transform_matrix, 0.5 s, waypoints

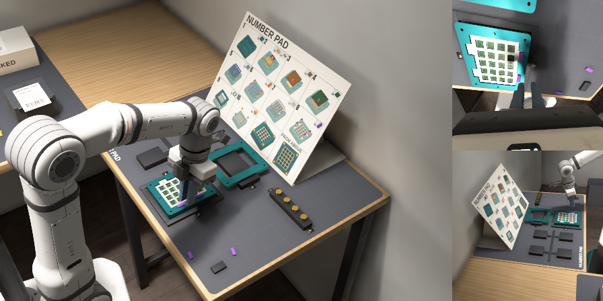R 354 151 64, -21 -9 -97, 42 -91 -1, 13. Camera 134 -634 985, 27 67 -69, 93 -38 0
matrix: 0.880 0.424 -0.214 0.354 0.413 -0.906 -0.094 0.151 -0.234 -0.005 -0.972 0.064; gripper: 0.013

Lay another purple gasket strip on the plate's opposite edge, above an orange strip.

matrix: 0.494 0.868 -0.054 0.404 0.864 -0.497 -0.086 0.034 -0.102 -0.004 -0.995 0.064; gripper: 0.022
